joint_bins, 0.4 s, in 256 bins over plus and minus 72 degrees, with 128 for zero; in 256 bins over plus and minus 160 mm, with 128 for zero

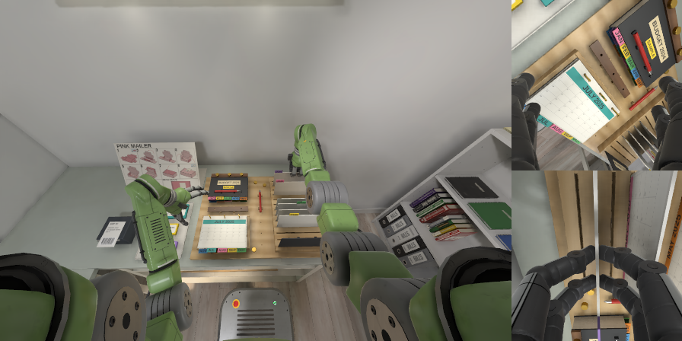R joints 1 40 23 30 142 115 -40, 663 -213 164, -1 0 -100, -100 0 1, 0, tips 19 -5 145, 18 7 146, -18 7 145, -18 -5 146. L joints 21 -30 59 92 147 136 -100, 450 253 220, 30 -21 -93, 75 -54 37, 126, tips 18 74 147, 18 -74 147, -18 -74 147, -18 74 147. Torso joints 819. Base. Camera 111 -1 861, 63 -1 -77, -1 -100 0

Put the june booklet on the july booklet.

128 127 131 128 126 132 126 1 128 128 128 128 128 128 128 128 128 128 128 128 128 128 128 128 128 128 128 255 128 128 128 128 128 128 128 128 128 128 128 128 128 128 128 128
